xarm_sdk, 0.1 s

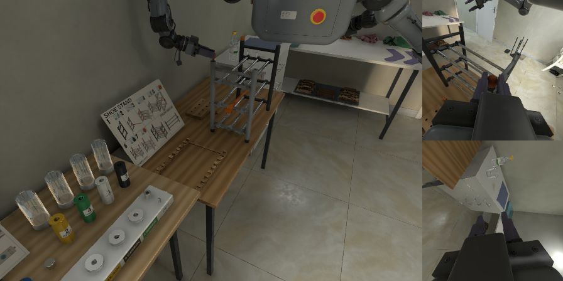R 520 -253 468, 67 55 -50, 37 34 87, 40. L 96 341 447, 24 -91 -34, -97 -26 -1, 23. Base. Camera -1055 100 862, 77 16 -62, 21 -98 0
right.set_servo_cartesian([520.4, -252.6, 468.0, 120.0, 1.5, 130.0])
right.set_gripper_position(361)
left.set_servo_cartesian([95.8, 340.8, 446.7, -179.0, -69.8, -76.0])
left.set_gripper_position(208)
base.move(0.0, 0.0, 0.0)

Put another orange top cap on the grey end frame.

right.set_servo_cartesian([520.3, -252.6, 468.0, 120.0, 1.5, 130.0])
left.set_servo_cartesian([95.1, 342.1, 435.9, -179.0, -69.8, -75.9])
left.set_gripper_position(3)
base.move(0.0, -0.1, 0.0)
